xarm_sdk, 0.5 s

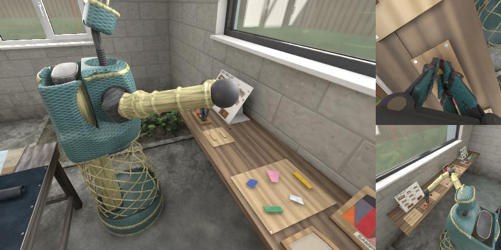R 625 -138 52, 0 0 -100, -65 76 0, 10. Base. Camera 32 -1070 733, 36 74 -57, 90 -44 1
arm.set_servo_cartesian([625.0, -138.3, 52.4, 179.8, 0.2, -139.6])
arm.set_gripper_position(73)
base.move(0.0, 0.0, 0.0)

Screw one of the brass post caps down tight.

arm.set_servo_cartesian([625.2, -138.9, 49.9, 179.7, 0.2, -183.4])
arm.set_gripper_position(4)
base.move(-0.1, 0.0, 0.0)
